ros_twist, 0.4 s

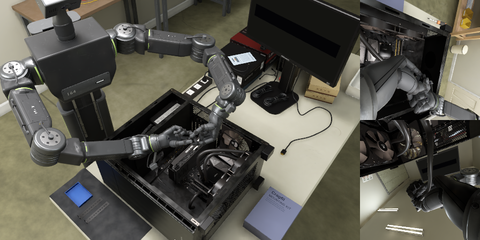R 543 201 340, 80 43 42, -38 91 -20, 5, tips 12 30 104, 20 47 106, 5 48 105, -8 34 48, -18 34 44. L 551 209 345, -22 -96 -16, -43 -5 90, 8, tips 13 -25 104, 13 -53 106, 6 -38 52, -9 -36 47, -18 -35 43. Base. Camera 1099 -192 1169, -58 36 -73, 55 83 -2

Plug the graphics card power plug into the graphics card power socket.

right_twist: {linear: {x: 0.000, y: 0.000, z: 0.000}, angular: {x: 0.00, y: 0.00, z: 0.00}}
right_gripper: {position: 0.000}
right_thumb: {thumb_x: 0.000, thumb_y: 0.000, thumb_z: 0.000}
right_index: {index_x: 0.000, index_y: 0.000, index_z: 0.000}
right_middle: {middle_x: 0.000, middle_y: 0.000, middle_z: 0.000}
right_ring: {ring_x: -0.002, ring_y: 0.002, ring_z: -0.002}
right_little: {little_x: -0.001, little_y: 0.004, little_z: -0.004}
left_twist: {linear: {x: 0.000, y: 0.000, z: 0.000}, angular: {x: 0.00, y: 0.00, z: 0.00}}
left_gripper: {position: 0.018}
left_thumb: {thumb_x: -0.002, thumb_y: 0.022, thumb_z: 0.002}
left_index: {index_x: 0.001, index_y: -0.024, index_z: -0.001}
left_middle: {middle_x: 0.000, middle_y: 0.008, middle_z: 0.008}
left_ring: {ring_x: 0.000, ring_y: 0.003, ring_z: 0.004}
left_little: {little_x: -0.001, little_y: 0.000, little_z: 0.005}
cmd_vel: {linear: {x: 0.000, y: 0.000}, angular: {z: 0.000}}
